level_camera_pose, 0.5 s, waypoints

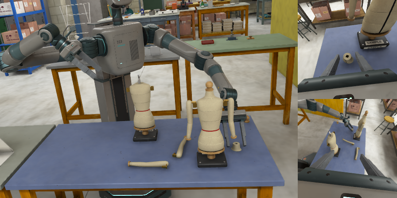R -276 329 1269, 67 74 -1, -2 0 -100, 108. L 343 731 1201, -5 69 -72, -100 0 6, 65. Base. Camera 759, -4 36 93, 99 10 0
R431582567567574499498500400108 L586683550495569428400500506065 B500500500

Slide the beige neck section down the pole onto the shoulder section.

L586680550495570428400500506029
